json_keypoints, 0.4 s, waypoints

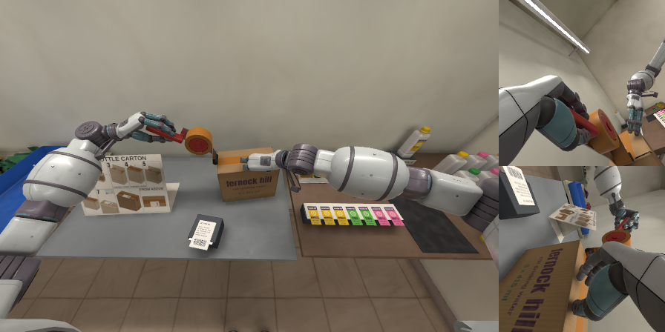R 646 -27 1012, 68 11 -72, -2 99 14, 40, tips 21 28 153, 34 89 154, 9 88 154. L 668 312 1156, 21 -82 -53, -11 52 -85, 16, tips 19 -37 153, 33 -72 154, 8 -75 155. Base. Head 0 46. Camera 129 0 1533, 70 0 -72, 0 -100 0
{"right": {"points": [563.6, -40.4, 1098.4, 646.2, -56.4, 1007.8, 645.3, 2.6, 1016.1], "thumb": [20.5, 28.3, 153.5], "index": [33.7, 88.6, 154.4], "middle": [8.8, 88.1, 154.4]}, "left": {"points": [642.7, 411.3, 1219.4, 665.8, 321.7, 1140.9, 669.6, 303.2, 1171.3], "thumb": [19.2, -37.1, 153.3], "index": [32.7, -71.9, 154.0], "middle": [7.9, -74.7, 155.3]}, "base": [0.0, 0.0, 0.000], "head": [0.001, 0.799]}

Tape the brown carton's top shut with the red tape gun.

{"right": {"points": [565.6, -40.9, 1085.2, 646.4, -58.5, 992.8, 645.6, 3.3, 1001.4], "thumb": [29.7, 26.4, 154.2], "index": [35.8, 90.0, 154.9], "middle": [8.5, 88.3, 154.3]}, "left": {"points": [643.0, 420.6, 1213.1, 667.7, 325.6, 1143.3, 670.1, 315.2, 1161.5], "thumb": [26.6, -65.2, 144.2], "index": [30.2, -53.5, 145.9], "middle": [7.8, -58.5, 147.2]}, "head": [0.004, 0.800]}
